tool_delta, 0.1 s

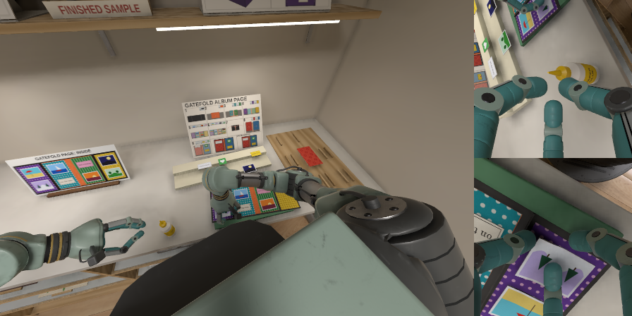R -45 657 261, 7 99 -9, -98 5 -20, 31, tips 0 -26 146, 22 12 146, -16 9 143. L -300 507 156, 60 67 44, 24 37 -90, 14, tips 0 15 147, 13 -7 147, -14 -7 147. Base. Head -29 49. Camera 685, 0 75 66, 100 0 0

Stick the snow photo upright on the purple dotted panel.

R504497503501500500521t500495500i503502500m477511506 L501500500500500500500i500500500m500501500 B500500500
